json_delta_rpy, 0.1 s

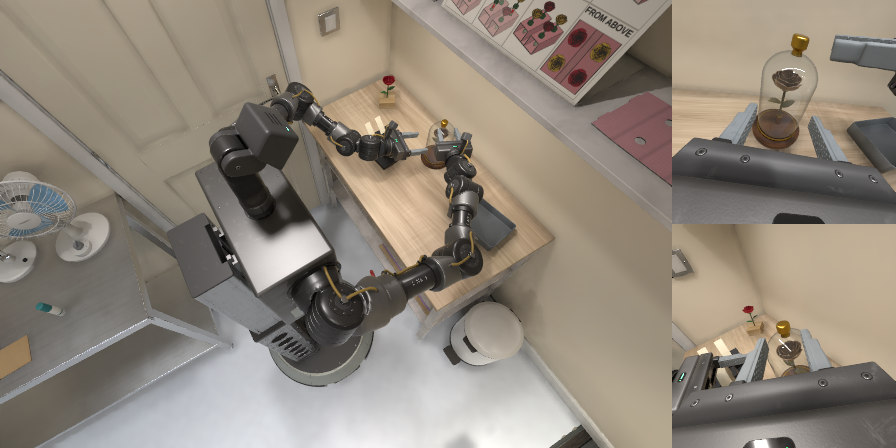R 732 122 210, 51 84 -19, 85 -52 0, 46. L 678 192 128, 93 -24 -28, -25 -97 0, 72. Base. Camera 51 -429 1139, 16 44 -88, 85 -52 -10

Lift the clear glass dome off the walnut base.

{"right": {"position": {"x": 2.1, "y": 3.8, "z": -0.7}}}
